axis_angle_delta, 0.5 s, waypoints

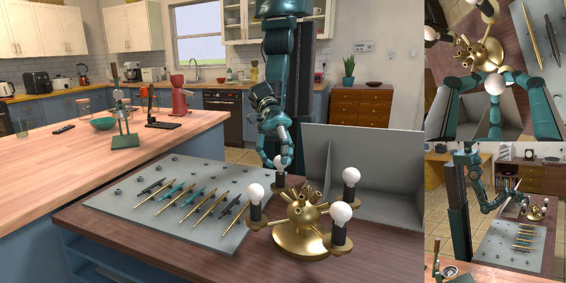R 489 134 173, 38 30 -87, -69 -53 -49, 35, tips 0 -26 152, 22 13 152, -22 13 152. Base. Camera 1201 335 481, -82 -48 -31, -49 87 -6

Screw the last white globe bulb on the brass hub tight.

position: -0.1 0.1 0.0; rotation: 0.01 -0.04 -1.00 12.5; gripper: 2.1; thumb: 0.0 0.8 -0.3; index: -1.1 -0.7 -0.4; middle: 1.1 -0.7 -0.5
base: 0.0 0.0 0.0
